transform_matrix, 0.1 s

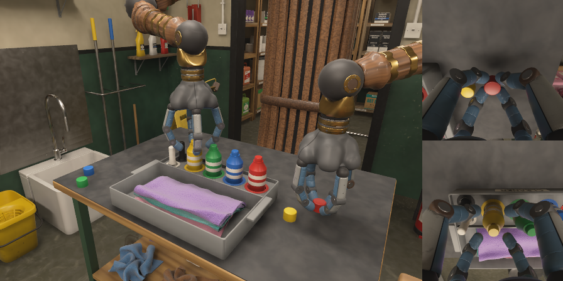R 632 -65 118, 0 0 -100, 71 70 0, 62, tips 0 -41 179, 41 0 179, 0 41 179, -41 1 179. L 619 288 46, 0 0 -100, -70 71 0, 22, tips 0 20 178, 21 0 178, 1 -21 178, -21 0 178. Base. Camera 1231 398 428, -77 -52 -37, -56 83 0
right matrix: -0.704 0.710 0.001 0.632 0.710 0.704 0.004 -0.065 0.002 0.004 -1.000 0.118; gripper: 0.062; thumb: 0.000 -0.041 0.179; index: 0.041 0.000 0.179; middle: 0.000 0.041 0.179; ring: -0.041 0.001 0.179
left matrix: -0.712 -0.702 0.001 0.619 -0.702 0.712 -0.003 0.288 0.002 -0.003 -1.000 0.046; gripper: 0.022; thumb: 0.000 0.020 0.178; index: 0.021 0.000 0.178; middle: 0.001 -0.021 0.178; ring: -0.021 0.000 0.178
base: 0.000 0.000 0.000

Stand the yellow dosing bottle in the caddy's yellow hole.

right matrix: -0.704 0.710 0.000 0.634 0.710 0.704 0.003 -0.068 0.002 0.002 -1.000 0.145
left matrix: -0.712 -0.702 -0.001 0.620 -0.702 0.712 -0.004 0.285 0.003 -0.002 -1.000 0.075; gripper: 0.007; thumb: 0.002 -0.002 0.165; index: -0.010 0.000 0.158; middle: -0.001 0.011 0.157; ring: 0.008 0.000 0.159
